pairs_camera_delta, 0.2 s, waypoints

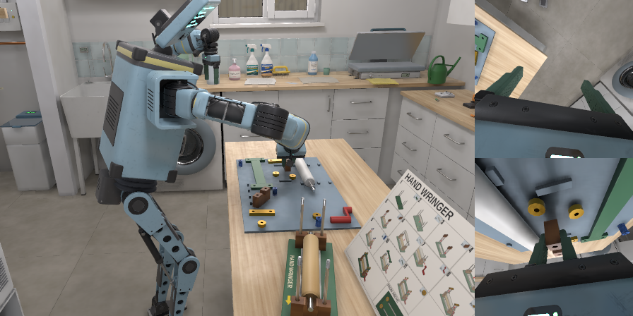R 209 22 1571, -1 54 84, -100 4 -4, 23. L -129 -392 1879, 1 92 38, -45 -34 83, 110. Base. Camera 689, -1 -92 -38

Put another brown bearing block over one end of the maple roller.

R: position x=-5 y=+2 z=-53 rotation rx=+0.1 ry=+5.6 rz=+2.3 grip=-23 | L: position x=+0 y=+0 z=-1 | base forward=+0 left=+0 turn_left=+0.0
